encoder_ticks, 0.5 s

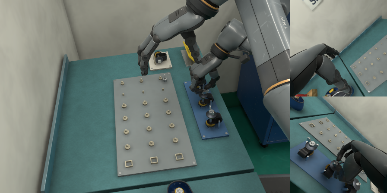R joints -11 48 -44 133 -2 -61 48, 385 -138 71, 0 2 -100, 97 24 0, 3, tips 16 31 108, 25 57 109, 6 45 65, -13 42 57. L joints 53 54 -40 137 49 -104 75, 497 92 369, 0 0 -100, -100 0 0, 96, tips 17 13 122, 29 -106 123, 6 -107 125, -18 -107 121. Torso joints 744. Camera 516 642 753, 7 -75 -66, -100 -1 -8
1923,2594,1545,3566,2020,1349,2595,3,16,31,108,25,57,109,6,45,65,-13,42,57,2649,2663,1589,3603,2606,867,2896,96,17,13,122,29,-106,123,6,-107,125,-18,-107,121,744

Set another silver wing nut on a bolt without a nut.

1886,2393,1527,3508,1786,1133,2813,0,18,36,106,24,52,106,6,45,65,-13,42,57,2651,2661,1587,3603,2605,866,2897,96,17,13,122,29,-106,123,6,-107,125,-18,-107,121,744
